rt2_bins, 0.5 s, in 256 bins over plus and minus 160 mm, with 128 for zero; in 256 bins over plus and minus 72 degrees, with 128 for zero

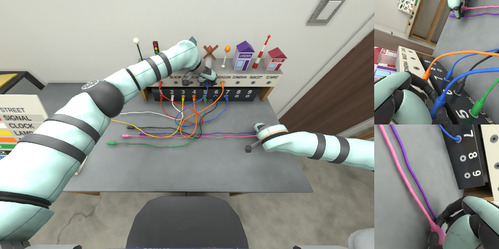R 431 -325 4, 0 -42 -91, 100 -1 0, 0, tips 14 30 89, 16 50 91, 5 37 53. L 642 -93 117, 36 0 -93, 0 100 0, 2, tips 18 -29 89, 17 -48 92, 6 -38 53. Base. Head 0 46. Camera 165 -3 502, 55 0 -83, 0 -100 0

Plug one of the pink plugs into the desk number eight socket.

0 143 134 187 130 128 164 255 127 124 132 126 133 133 128 129 127 122 128 134 128 128 128 220 127 137 130 126 117 130 128 128 129 128 128 128 128 128
